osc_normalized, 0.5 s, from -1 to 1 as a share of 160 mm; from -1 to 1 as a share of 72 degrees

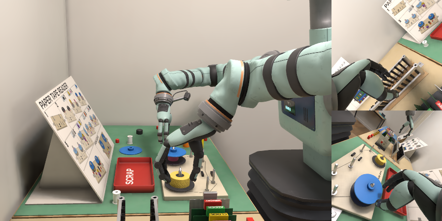R 437 -206 87, -5 4 -100, 25 97 3, 30, tips 13 18 105, 18 61 106, 3 61 105. L 449 251 174, 0 0 -100, -100 0 0, 35, tips 12 -15 105, 18 -63 105, 4 -63 105. Base. Camera 530 802 438, -9 -97 -25, -100 8 3

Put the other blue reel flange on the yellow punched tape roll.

[0.507, -0.483, -0.080, -0.021, -0.031, 0.002, 0.24, 0.000, 0.000, 0.000, 0.000, 0.000, 0.000, 0.000, 0.000, 0.000, 0.001, -0.002, 0.000, 0.000, 0.000, 0.000, 0.13, 0.000, 0.000, 0.000, 0.000, 0.000, 0.000, 0.000, 0.000, 0.000, 0.000, 0.000, 0.000]
